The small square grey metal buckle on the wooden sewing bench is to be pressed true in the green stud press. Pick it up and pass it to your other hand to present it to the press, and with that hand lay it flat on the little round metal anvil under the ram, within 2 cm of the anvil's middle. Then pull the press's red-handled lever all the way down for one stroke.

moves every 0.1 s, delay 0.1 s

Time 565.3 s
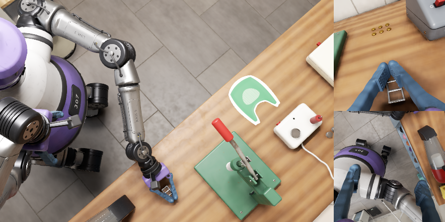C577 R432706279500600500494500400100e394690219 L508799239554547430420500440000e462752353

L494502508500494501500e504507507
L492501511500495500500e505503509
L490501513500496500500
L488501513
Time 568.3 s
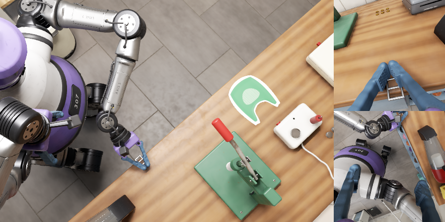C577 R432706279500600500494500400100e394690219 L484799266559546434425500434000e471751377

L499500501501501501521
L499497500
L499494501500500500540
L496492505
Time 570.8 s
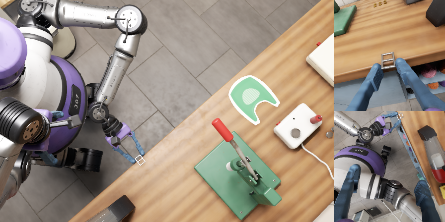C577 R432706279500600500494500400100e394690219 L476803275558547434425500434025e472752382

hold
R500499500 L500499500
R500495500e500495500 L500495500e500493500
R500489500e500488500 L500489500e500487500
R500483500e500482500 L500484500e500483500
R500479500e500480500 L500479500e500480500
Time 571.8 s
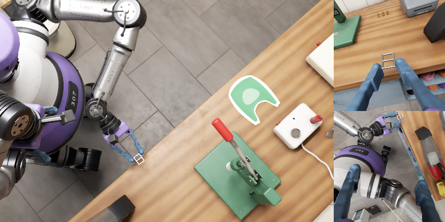C577 R432692279500600500494500400100e395676220 L476789275558547434425500434025e472737382

R500482500e500481499 L500482500e500481500
R500481500e500481499 L500481500e500481500
R500480500e500480500 L500480500e500480500
R500479500e500480500 L500480500e500479500
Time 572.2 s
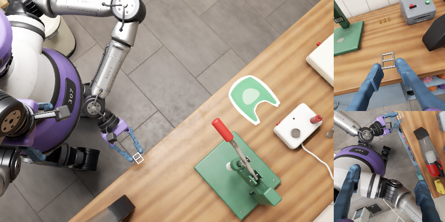C577 R432685279500600500494500400100e395669220 L476782275558547434425500434025e472731382

R500480500e500480500 L500480500e500480500
R500481500e500480500 L500480500e500480500
R500481500e500480500 L500481500e500481500
R500480500e500480500 L500481500e500481500
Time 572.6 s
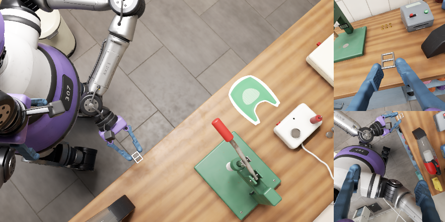C577 R432676279500600500494500400100e395660220 L476772275558547434425500434025e472722382

R500480500e500480499 L500481500e500480500
R500480500e500480499 L500480500e500480500
R500481500e500480499 L500480500e500480500
R500484500e499481498 L500483500e500482500
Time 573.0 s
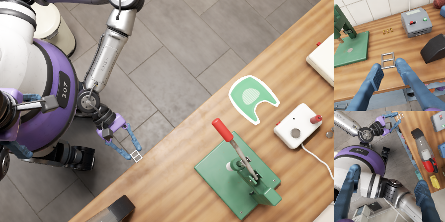C577 R432666279500600500494500400100e395649220 L476762275558547434425500434025e472711382

R500489500e499484498 L500489500e500487500
R500494500e499492499 L500495500
hold
L500499500
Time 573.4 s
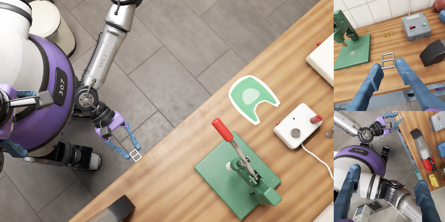C577 R432662279500600500494500400100e394645219 L476759275558547434425500434025e472707382

hold
hold
R503504499505502502500e507507491 L502500500499502500500
R507510498510505504500e515515482 L504501500499504499500
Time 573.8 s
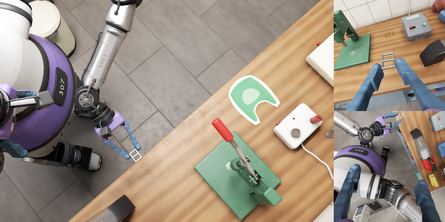C577 R432662279500600501493501400100e396646218 L476758275558547433425500434025e473707383

R514519496515508506500e520526473 L507502500499507499500
R519526495518510508500e523536467 L509503500498511500500
R524532494519512509500e520541466 L511504500497514500500
R527536493519513509500e510540468 L513504500496515500500
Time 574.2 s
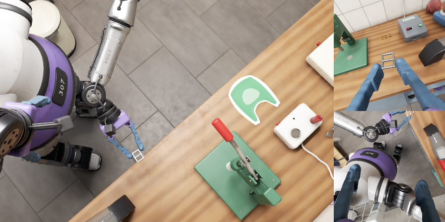C577 R439671277492596526479523405100e405660204 L479759275549544425417499445025e473708390

R528538492519514509500e503539472 L513504500496515499500
R528538492518514510492e500537476 L513504501497515499500
R528538492517515510500e499535480 L513503501497516499500
R529538493516516510482e497534482 L513503501496516500500
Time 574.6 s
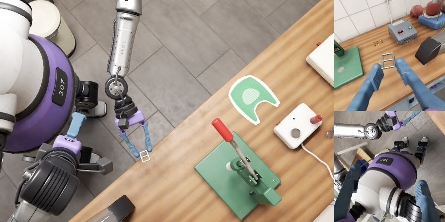C577 R452688274486583554455543422092e405677193 L485761275531540414406498466025e473711399

R528538493515516510500e496530486 L512504501496515500500
R528538492514516511488 L513504501497515499500
R528538493513517511500 L513504501497516499500
R529539493512518511487 L513504502497516500500
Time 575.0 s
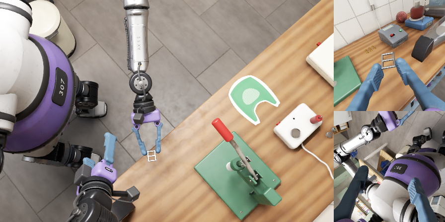C577 R464706271490566574430549447068e404690188 L491763275509535407401498489025e473716401

R528539493511518512500 L512504502496515500500
R528539494510519512488 L512504501496515499500
R528540494508520512500e499512497 L512504501497515499500
R528540494507520512496 L512504502497515499500
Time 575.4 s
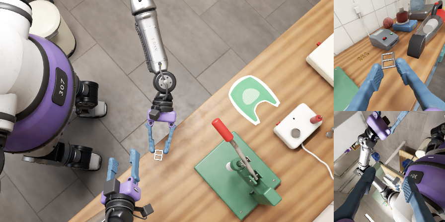C577 R475721268500553585413542474045e404697186 L496765276490531405401498510025e473721398

R527541496507520512500 L511504502497513500500
R527543497506520513500 L509503501497511500500
R526542499504521513500 L506502500498508500500
R524542501503521512500 L503501501499505500500
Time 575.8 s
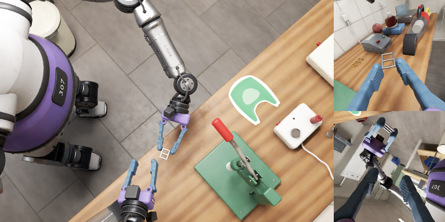C577 R489743266519545587403521510041e407703186 L501767277469526409405500532025e472727387

R520539503503519511500 L501500501
R516533505502516510500e511510503
R511523505501511508500e508508502
R506514504500506505500 L500500500500501500500
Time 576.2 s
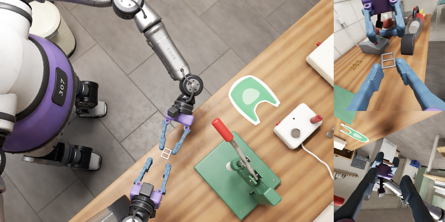C577 R497759267533546582407504536041e412707187 L502767277467526409406500535025e472728386

R502506502500503502500
hold
hold
hold
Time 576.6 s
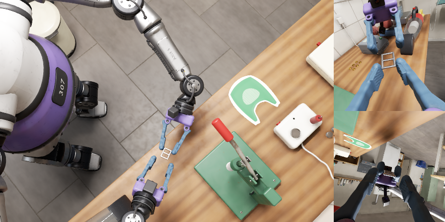C577 R498762268535547581408501540041e413707188 L502767277466526410407500536025e472728385

hold
R501500502
R502501504
R503501507
R504502509
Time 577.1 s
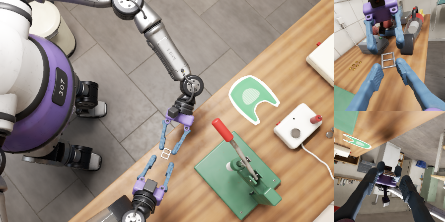C577 R499762269535547581408501540041e414707188 L502767277466526410407500535025e472728385

R504502511
R504502510
R503502507
R502501505
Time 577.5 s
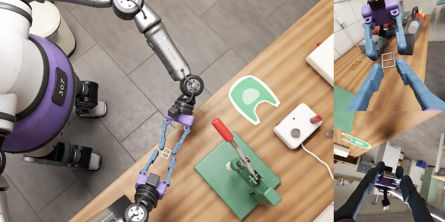C577 R501762273535547581408501540041e417707190 L502767277466526410407500535025e472728385

R501500502500501499500
hold
R500500500500500500500
R500500500
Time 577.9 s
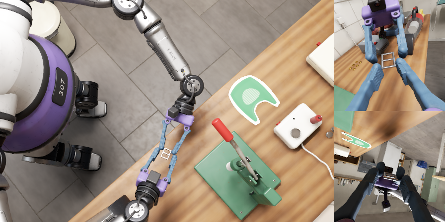C577 R501763274536547581408502540041e418707190 L502767277466526410407500536025e472728385

R500500500500500500475
hold
hold
hold
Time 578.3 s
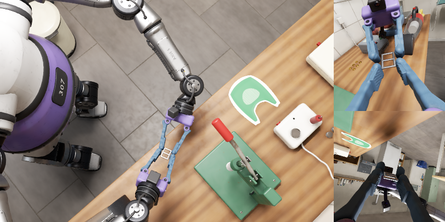C577 R501763275536547581408502540025e418707190 L502767277466526410407500536025e472728385

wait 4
L500500500500500500521
hold
hold
hold
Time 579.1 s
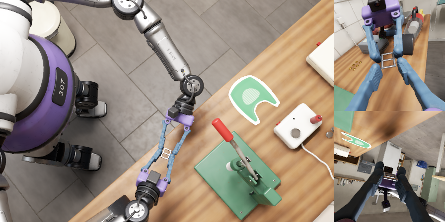C577 R501763274536547581408502540024e418707190 L502767277466526410407500535046e472728385

hold
hold
L501499502
L503499506
R501500500500501500500 L505498513
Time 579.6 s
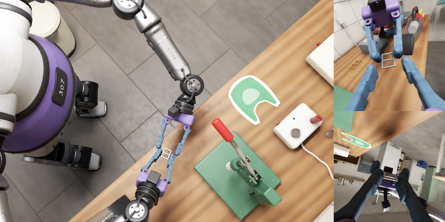C577 R501763274536547581408502540024e418707190 L502766278466526410406500535046e472727386

R504501501500503500500 L506497521
R508502502500506500500 L506496528
R512504503500510500500 L507496534e501491527
R516505504500514500500 L506495537
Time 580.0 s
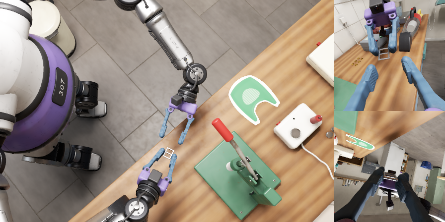C577 R505764275544547577413501549024e420707191 L505765290466526410406500535046e473725396

R519506504500516500500 L505495537500500500500
R520506504500517500500 L505496537
R521506504500518500500 L505496537
R521507503500518500500 L505496535
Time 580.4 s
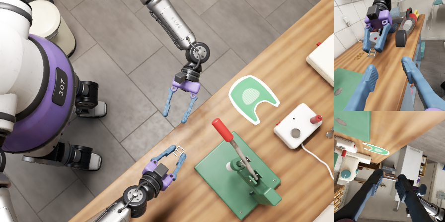C577 R512766277559547566425501567024e424705193 L508763305467526409406500535046e472723406

R520508503500518500500 L504496531
R521507502500518500500 L503497524e498494513
R521507502500518500500e522497518 L502499516
R520509501500518500500e522504519 L501500508
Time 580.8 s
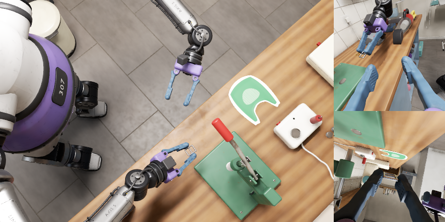C577 R523770278576547545449500586024e436700203 L509762318466526409406500535046e470721416

R519510501500518500500e520510517 L500500503
R519509501500518500500e519513517
R519509500500518500500e519512519
R518510499500518500500e519512521
